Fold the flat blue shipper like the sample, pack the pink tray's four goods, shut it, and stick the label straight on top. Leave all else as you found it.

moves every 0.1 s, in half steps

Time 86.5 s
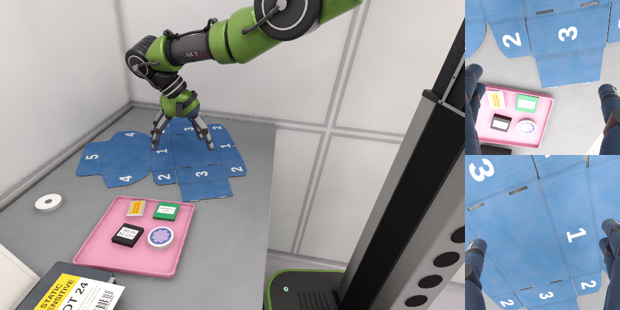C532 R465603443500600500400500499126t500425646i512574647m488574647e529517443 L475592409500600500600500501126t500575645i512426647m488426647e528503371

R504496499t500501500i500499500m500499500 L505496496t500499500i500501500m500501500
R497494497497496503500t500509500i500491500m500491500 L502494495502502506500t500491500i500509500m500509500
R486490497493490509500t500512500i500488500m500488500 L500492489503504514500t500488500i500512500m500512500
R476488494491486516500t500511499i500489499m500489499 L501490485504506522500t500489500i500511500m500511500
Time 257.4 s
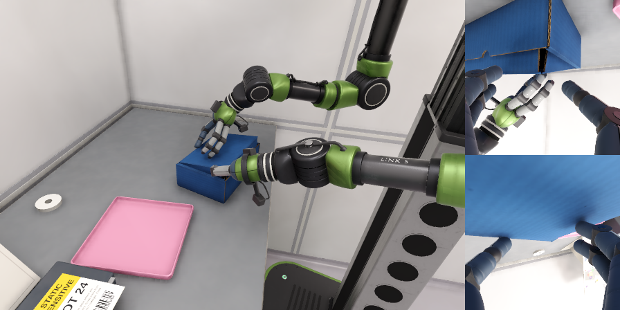C532 R488601421448572455540475412072t500455645i512545647m488543647e607560450 L505595390455550574413497450070t500530646i512447647m488438647e608534309

R506514498515500528500 L448464454508464493500t500497498i500507500m500506500
R506514498515500528500i500499499 L427460451509456490500t500494500i500504500m500503500
R504514499515500528500 L418458448509452490500t500496501i500510500m500510500
R503510497514498525500t500495500i500502499m500505500 L417456447511450489500t500496501i500512500m500511500
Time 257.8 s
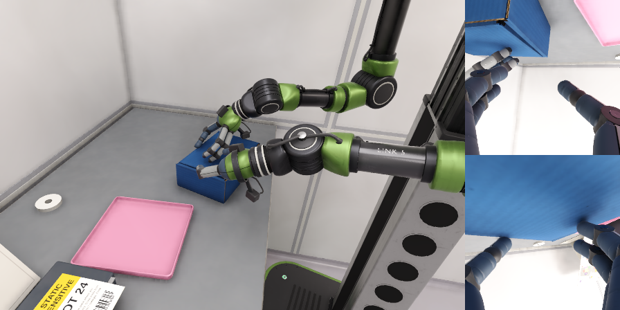C532 R488602421437567461543488410073t500455646i512547647m488544647e613559452 L493588381441549564428504431059t500526646i512456647m488446647e612535319

R503494497507498512500t500494500i500502500 L419458448511450489500t500498500i500512500m500511500
R503476497499500498500t500505500i500495500m500494500 L421460447508450488500i500512500m500511500
R504464500490504487500t500512500i500487500m500488500 L426464447508450488500i500512500m500511500
R505460507486508480500i500488500m500488500 L430466448508452486500i500512500m500511500
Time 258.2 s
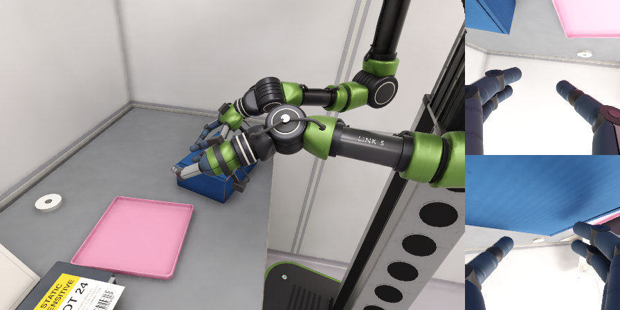C532 R489599421437567461542487410062t500460646i512539646m488539647e614559452 L480582372428550549450512414043t500525646i512470647m488460647e609541326

R511468522478514476500t500512500i500488500m500488500 L437472447508452486500i500505500m500512500
R515476533473520476500t500512500i500488500m500488500 L443474447508452486500i500505500m500512500
R519480542471524475500t500512500i500488500m500488500 L452480448508450486500m500512500
R520482546470526473500t500512500i500488500m500488500 L456484448507450484500t500496499i500504499m500501499
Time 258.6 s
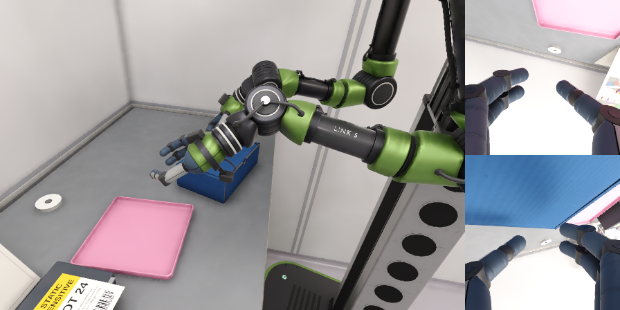C532 R491595426442569458529469409034t500474646i512526647m488525647e613559451 L471578363422554531476519405033t500524646i512476647m488473647e601547332

R520482546469528471500t500512500i500488500m500488500 L463488448507450484500t500492497i500507498m500502498
R522482545469528471500t500503499i500498499m500497499 L466492447506452483500t500499500i500501500m500502500
R522484545469528471500t500508497i500494498m500494498 L472496444506452483500t500503501i500498501m500505501
R522484545470528473500t500502500i500499500m500499500 L474498446508452482500i500497501m500504501
